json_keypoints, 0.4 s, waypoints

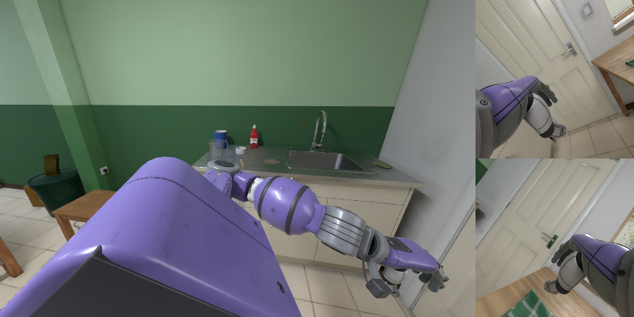R 544 -150 982, 63 3 -78, 78 5 63, 42, tips 15 19 125, 21 75 125, 4 76 125, -13 76 122. L 502 240 982, 39 -7 -92, -90 17 -39, 52, tips 15 -14 124, 21 -80 125, 4 -80 125, -13 -81 122. Base. Head 80 20. Camera 106 91 1347, 17 92 -34, 98 -18 0
{"right": {"points": [468.2, -153.4, 1074.9, 519.8, -151.5, 962.3, 567.5, -148.1, 1001.0], "thumb": [15.0, 18.8, 124.6], "index": [21.0, 75.0, 125.4], "middle": [4.2, 75.6, 125.4], "ring": [-12.6, 76.2, 121.8]}, "left": {"points": [455.8, 248.0, 1092.4, 469.9, 245.7, 968.0, 534.6, 233.4, 996.2], "thumb": [15.1, -13.6, 124.2], "index": [21.0, -80.1, 125.4], "middle": [3.7, -80.3, 125.3], "ring": [-12.9, -80.9, 121.6]}, "base": [0.0, 0.0, 0.000], "head": [1.389, 0.351]}

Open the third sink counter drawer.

{"right": {"points": [467.8, -152.4, 1075.2, 519.4, -150.5, 962.7, 567.1, -147.1, 1001.4], "thumb": [15.1, 18.7, 124.5], "index": [21.0, 75.2, 125.4], "middle": [4.2, 75.4, 125.4], "ring": [-12.6, 76.0, 121.7]}, "left": {"points": [455.8, 248.7, 1092.2, 469.7, 246.3, 967.8, 534.7, 234.0, 996.0], "thumb": [15.3, -13.3, 124.2], "index": [21.0, -80.2, 125.4], "middle": [3.7, -80.4, 125.3], "ring": [-12.9, -81.1, 121.6]}, "base": [19.8, 65.1, 0.219]}
